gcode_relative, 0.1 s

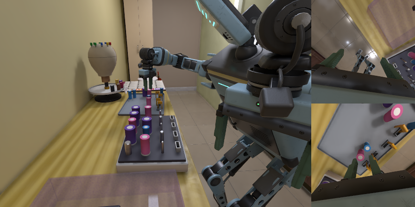R 420 -446 129, 1 0 -100, -82 -58 -1, 34. L 404 331 219, 0 0 -100, 47 -88 0, 110. Base. Camera 619 498 414, -23 -90 -38, -97 26 -2

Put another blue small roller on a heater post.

T1 G91 G1 X-1.3 Y-4.1 Z-9.9 A0.1 B0.0 C-0.5 S34.4
